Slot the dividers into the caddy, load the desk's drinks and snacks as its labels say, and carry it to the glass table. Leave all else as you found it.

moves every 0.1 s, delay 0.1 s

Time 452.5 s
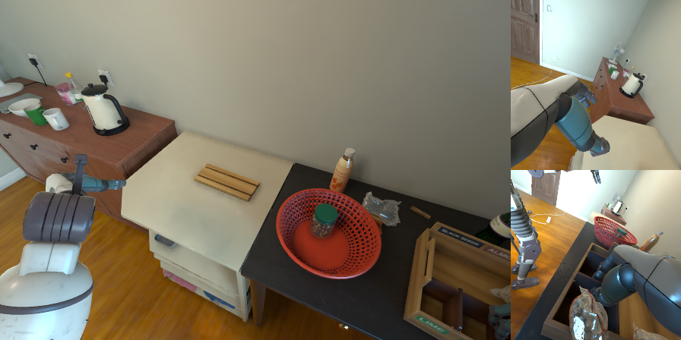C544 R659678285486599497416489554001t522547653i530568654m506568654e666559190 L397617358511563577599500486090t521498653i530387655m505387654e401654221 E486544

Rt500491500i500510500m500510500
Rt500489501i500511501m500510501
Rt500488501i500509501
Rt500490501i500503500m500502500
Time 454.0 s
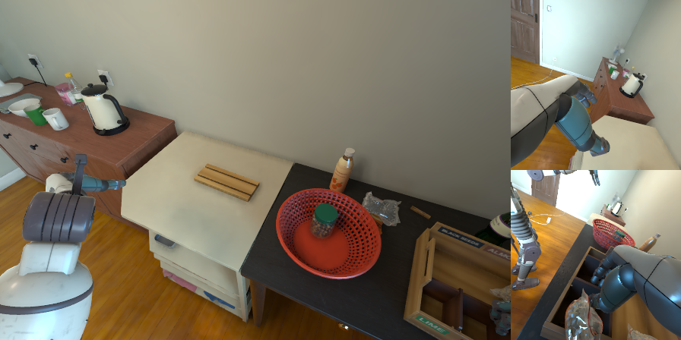C544 R659668285486599497416490554026t521532653i530579654m506579654e664553186 L397617358511563577599500486090t521498653i530387655m505387654e401654221 E486544

R495451508498502500500t500504500
R487459522495507501500
R478471536493512502500
R472482546491515502500t500501500
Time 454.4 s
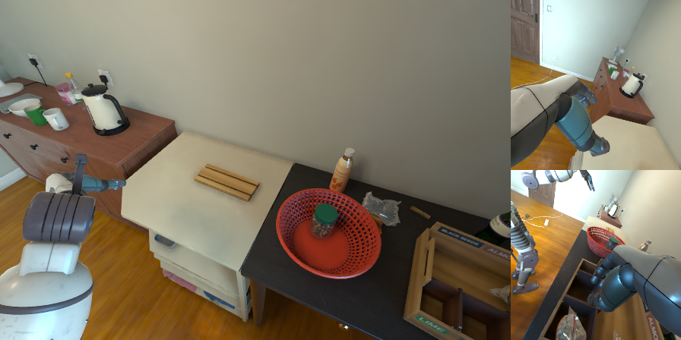C544 R656651291485599494420491560023t521536653i530579654m506579654e665543187 L397617358511563577599500486090t521498653i530387655m505387654e401654221 E486544

R470488548490516502500
R470491549490516502500
R470492549491516501500
R469492549491517501500
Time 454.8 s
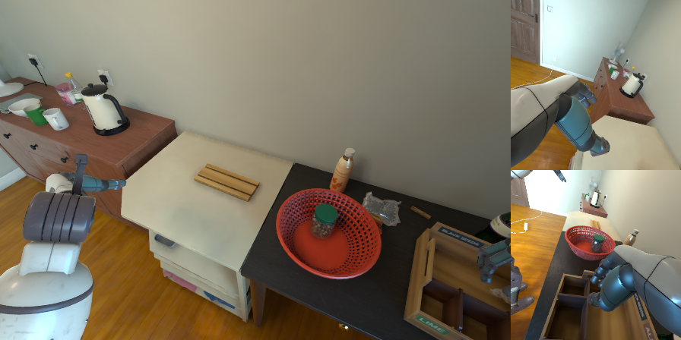C544 R643646309480597485436499577022t521536653i530579654m506579654e670536204 L397617358511563577599500486090t521498653i530387655m505387654e401654221 E486544

R469492548491517501500
R469492548492517500500
R468492548493517499500
R466493546493517499500
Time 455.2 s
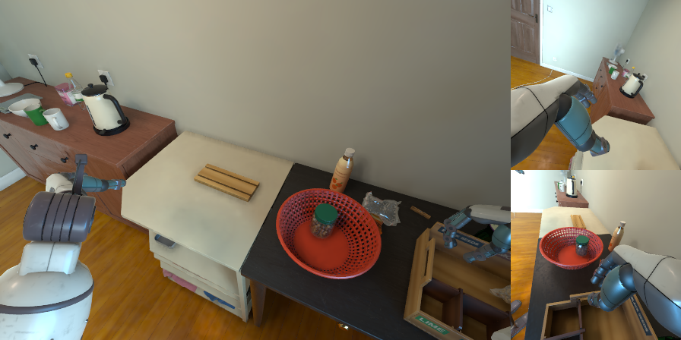C544 R629642329474594478456508589022t521536653i530579654m506579654e673531224 L397617358511563577599500486090t521498653i530387655m505387654e401654221 E486544

R465493545494517498500
R464493544495516497500e500501542
R464493543496516495500e499509540
R463494542497516494500e499515538
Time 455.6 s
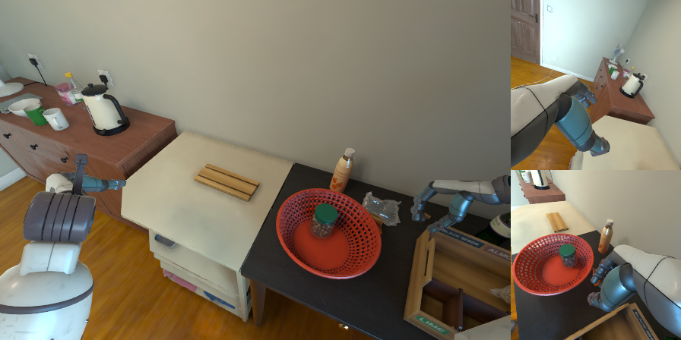C544 R614639347470593476478517596022t521536653i530579654m506579654e673531242 L397617358511563577599500486090t521498653i530387655m505387654e401654221 E486544

R462495541497516494500e498521539
R461494541497516494500
R460495540498517493500
R459493539499518494500
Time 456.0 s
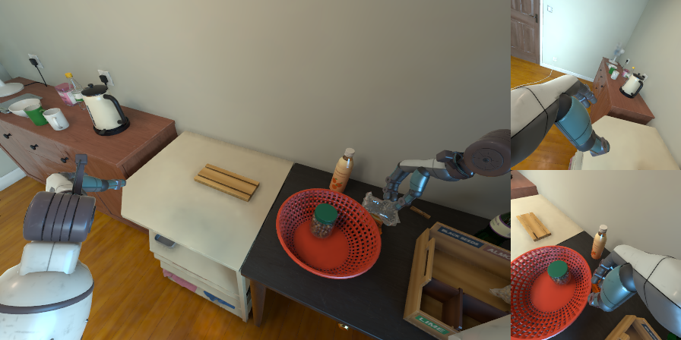C544 R598637364472593478501524597022t521536653i530579654m506579654e671541259 L397617358511563577599500486090t521498653i530387655m505387654e401654221 E486544

R458492537501518496500
R460491531504519499500
R462491525506519501500
R466490518508518503500
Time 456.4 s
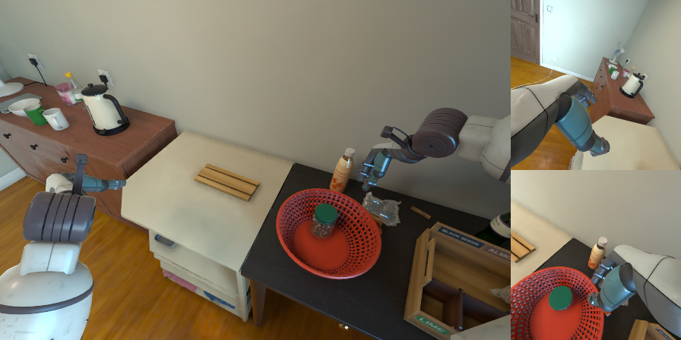C544 R581633378469594487528522594022t521536653i530579654m506579654e667551274 L397617358511563577599500486090t521498653i530387655m505387654e401654221 E486544

R468491512510517504500
R472491507511516505500
R475492504512515506500
R477492502513515507500
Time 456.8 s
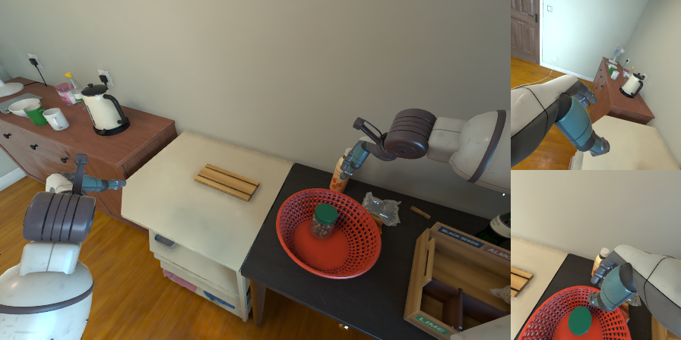C544 R568629384462592508548512587022t521536653i530579654m506579654e664556281 L397617358511563577599500486090t521498653i530387655m505387654e401654221 E486544

R477492500513514508500
R477492500513514508500
R477492501512514507500
R477493501512514507500e488517519
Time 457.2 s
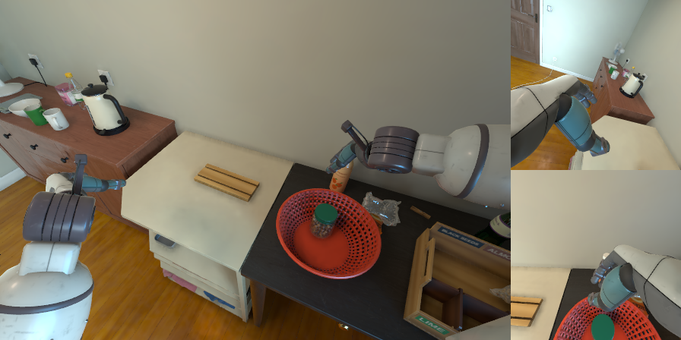C544 R558625385456584533564504577022t521536653i530579654m506579654e661561285 L397617358511563577599500486090t521498653i530387655m505387654e401654221 E486544

R478493501512513507500
R485495500509509505500
hold
hold
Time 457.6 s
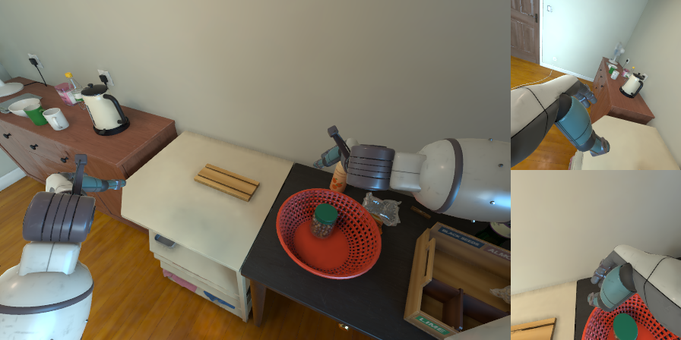C544 R551622385455574550575500567022t521536653i530579654m506579654e658566290 L397617358511563577599500486090t521498653i530387655m505387654e401654221 E486544

hold
R500501500
hold
R499501501
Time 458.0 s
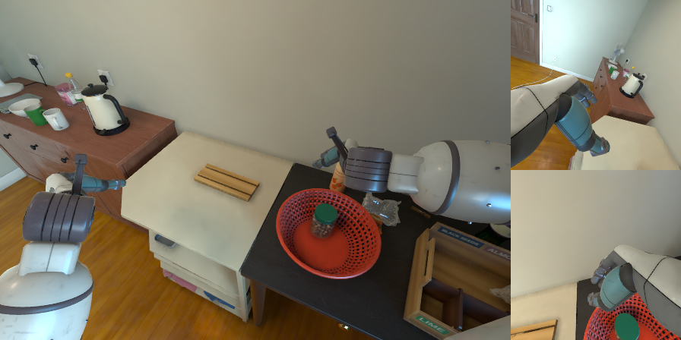C544 R550622385455574550575500567022t521536653i530579654m506579654e658567290 L397617358511563577599500486090t521498653i530387655m505387654e401654221 E486544

R500501501
R500501500
hold
hold
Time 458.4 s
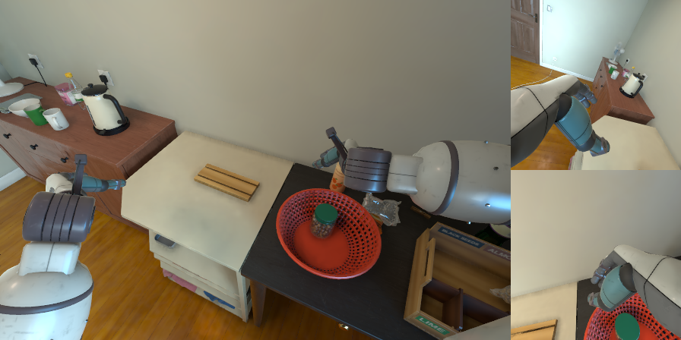C544 R550622386455574550575500567022t521536653i530579654m506579654e658567290 L397617358511563577599500486090t521498653i530387655m505387654e401654221 E486544

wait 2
Re499507498
Re499512496
R499501500e499514496
Re499514496
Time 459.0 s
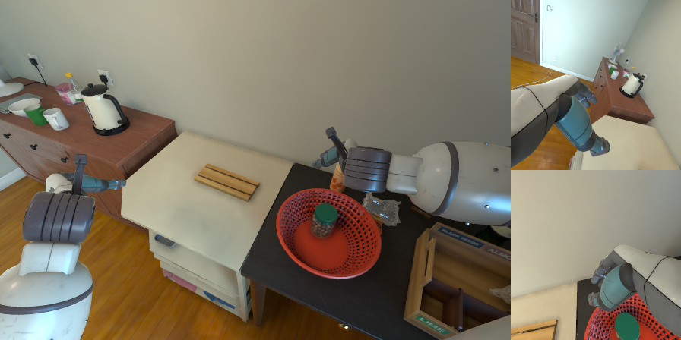C544 R550622386455574550575500566022t521536653i530579654m506579654e658570289 L397617358511563577599500486090t521498653i530387655m505387654e401654221 E486544

Re499515495
R499500500e499516494
R499499500e498517494
R499499500500499499500e497518494
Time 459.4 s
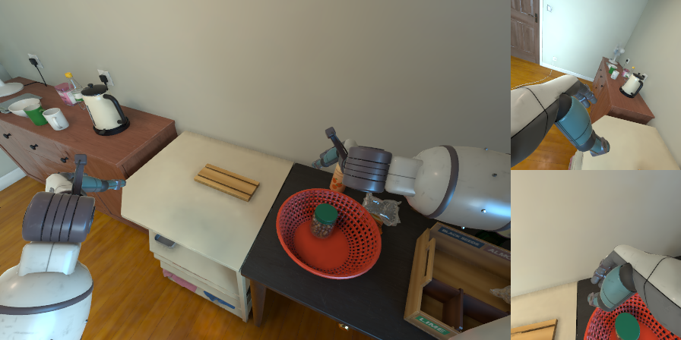C544 R550622386455574550575500566022t521536653i530579654m506579654e657577287 L397617358511563577599500486090t521498653i530387655m505387654e401654221 E486544

Re497519494
R499500501e497520493
R498501500e495522493
Re495522492
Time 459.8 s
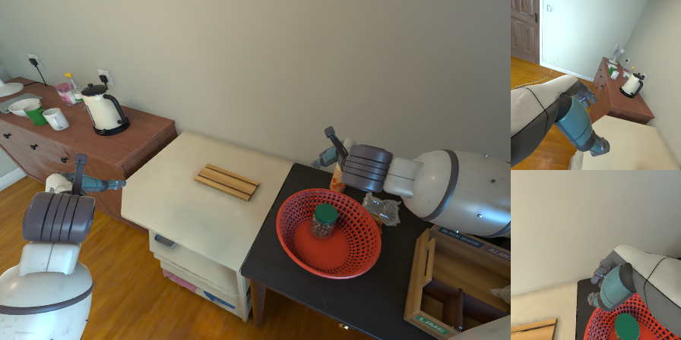C544 R550623386456575550575500567022t521536653i530579654m506579654e655585284 L397617358511563577599500486090t521498653i530387655m505387654e401653221 E486544

R499500500e494524492
R499500500e493526491
R498499500e492528491
Re490530490
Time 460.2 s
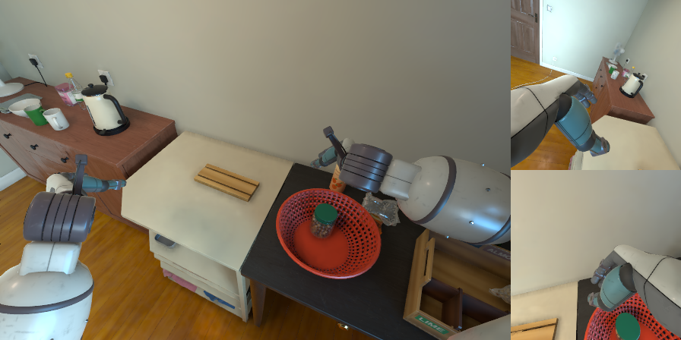C544 R550623386456575550575500566022t521536653i530579654m506579654e652595281 L397617358511563577599500486090t521498653i530387655m505387654e401654221 E486544

Re488532489
R499500501501499500500e486533487
R498500501e484534487
Re482535488
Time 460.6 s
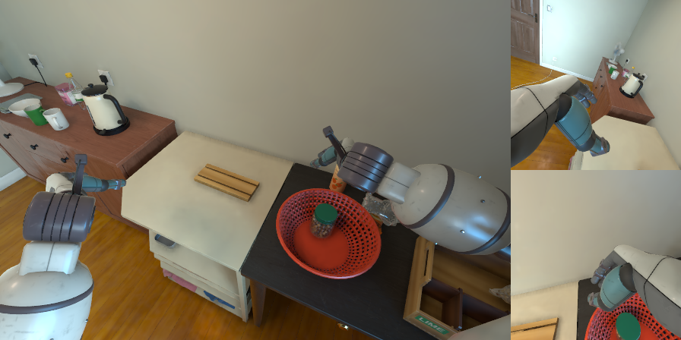C544 R550623386455575550574500567022t521536653i530579654m506579654e647608276 L397617358511563577599500486090t521498653i530387655m505387654e401654221 E486544

Re485526491
hold
hold
hold
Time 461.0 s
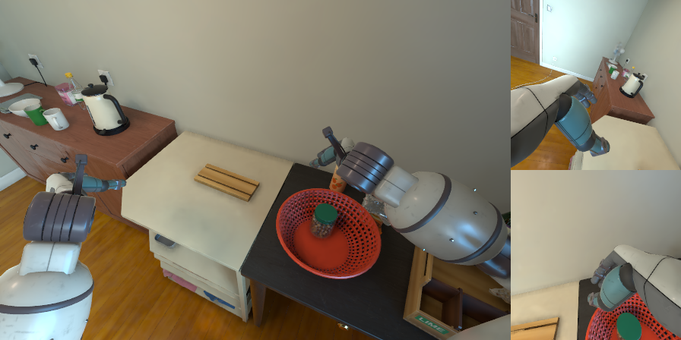C544 R550622386456574550575500567022t521536653i530579654m506579654e643615274 L397617358511562577599500486090t521498653i530387655m505387654e401654221 E486544

hold
hold
B499499498
B497497493
B494494483
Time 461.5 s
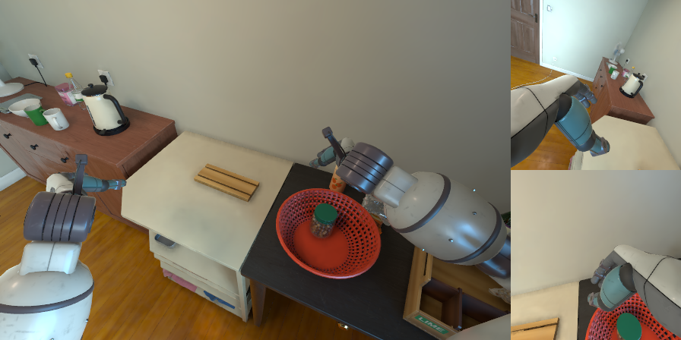C544 R550623386456575550575500567022t521536653i530579654m506579654e644615273 L397618358511563577599500486090t521498653i530387655m505387654e402654221 E486544

B490490473
B486486462
R503500498500500501500 B482483453
B479480444
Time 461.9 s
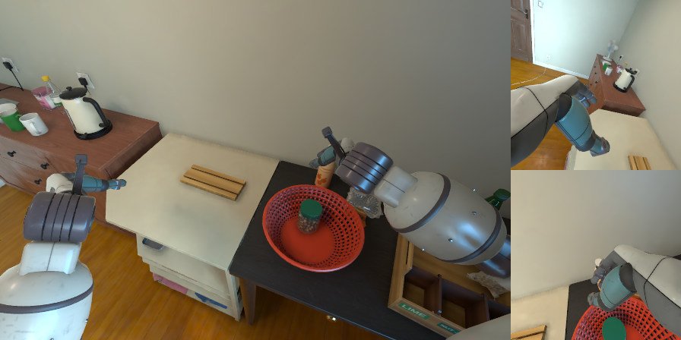C544 R550623386456575550575500567022t521536653i530579654m506579654e646615270 L397618358511563577599500486090t521498653i530387655m505387654e403654222 E486544

R501499499 B476478437
B473476430
B470474424
B469472420
